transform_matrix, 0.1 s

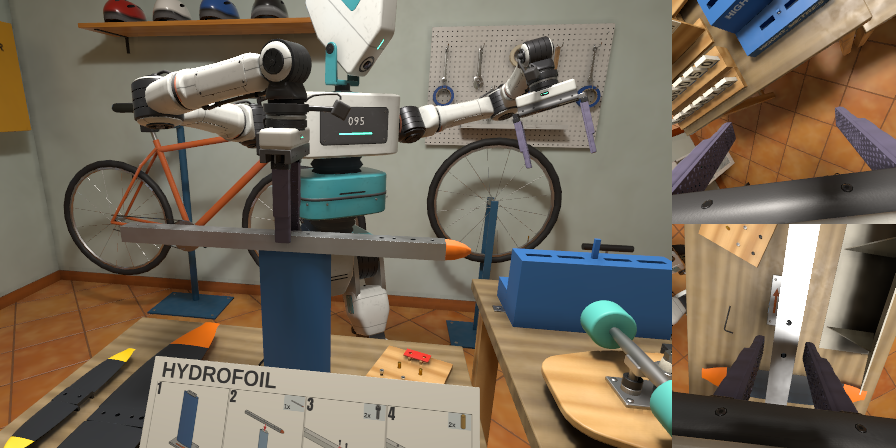R 486 -320 393, -1 -1 -100, 81 -58 -1, 50. L 458 392 480, 34 8 -94, -80 -50 -33, 128. Base. Camera 1102 -547 588, -86 44 -27, 46 89 1
right matrix: 0.582 0.813 -0.012 0.486 0.813 -0.582 -0.008 -0.320 -0.013 -0.005 -1.000 0.393; gripper: 0.050
left matrix: 0.494 -0.800 0.340 0.458 -0.862 -0.500 0.077 0.392 0.109 -0.331 -0.937 0.480; gripper: 0.128
base: 0.000 0.000 0.000

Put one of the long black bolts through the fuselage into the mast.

right matrix: 0.546 0.838 -0.011 0.482 0.838 -0.546 -0.008 -0.312 -0.013 -0.005 -1.000 0.421; gripper: 0.026
